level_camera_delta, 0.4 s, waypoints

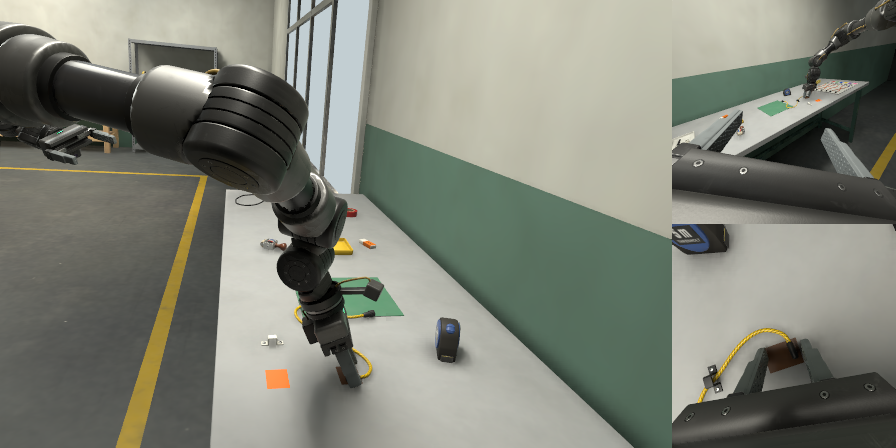R 65 453 669, 42 91 4, 8 0 -100, 46. L -595 213 1169, 90 7 -42, -42 35 -84, 110. Camera 468, 3 29 96, 100 -9 0

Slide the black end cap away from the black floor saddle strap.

R491455499501498495542 L500500500
